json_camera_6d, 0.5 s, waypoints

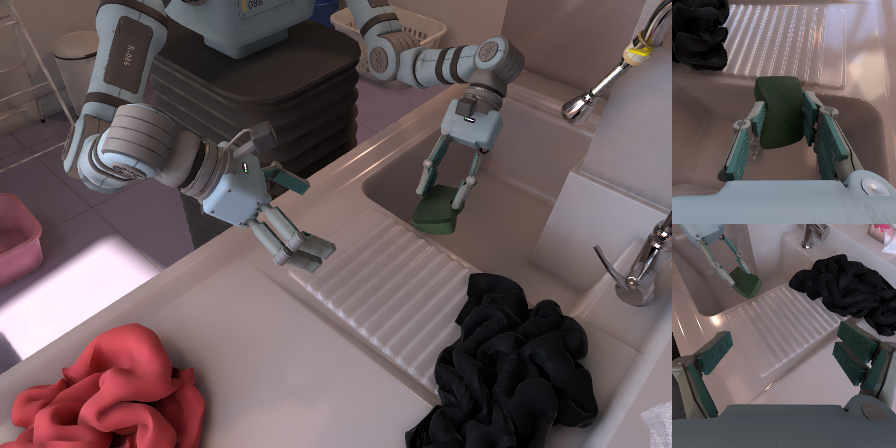R -27 -3 682, 75 35 55, 20 67 -71, 120. L 174 -51 880, -39 92 4, -84 -38 40, 46. Camera 1457, 0 -73 -69
{"right": {"position": [-0.027, -0.003, 0.682], "rotation": [0.624, -0.648, -0.435, 0.204, 0.673, -0.711], "gripper": 0.120}, "left": {"position": [0.174, -0.051, 0.880], "rotation": [-0.381, -0.119, -0.917, -0.838, -0.375, 0.397], "gripper": 0.046}}

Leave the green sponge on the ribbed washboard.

{"right": {"position": [-0.028, -0.003, 0.682], "rotation": [0.624, -0.648, -0.436, 0.204, 0.674, -0.710], "gripper": 0.120}, "left": {"position": [0.144, -0.055, 0.833], "rotation": [-0.399, -0.185, -0.898, -0.796, -0.416, 0.439], "gripper": 0.044}}
